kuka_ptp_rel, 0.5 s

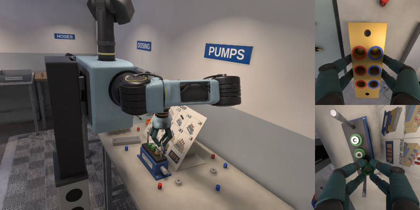R joints 95 24 -111 128 -98 72 -63, 286 -34 946, 0 0 -100, 98 -21 0, 6, tips 19 -11 130, 19 12 130, -19 12 130, -19 -12 130. L joints 83 115 -122 134 -117 61 -64, 221 409 869, -1 0 -100, 1 -100 0, 49, tips 18 32 130, 19 -33 131, -19 -33 131, -19 33 131. Torso joints 745. Base. Camera -144 -723 1410, 48 82 -32, 87 -49 5

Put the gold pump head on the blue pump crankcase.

R: PTP_REL {A1 -1.08, A2 -0.25, A3 -2.52, A4 1.02, A5 -3.27, A6 -1.37, A7 -6.11}
R: GRIP(4.4)
L: PTP_REL {A1 1.33, A2 0.03, A3 -1.40, A4 -0.29, A5 -0.45, A6 0.19, A7 -0.11}
L: GRIP(34.2)
SET_torso({t1 2.2})
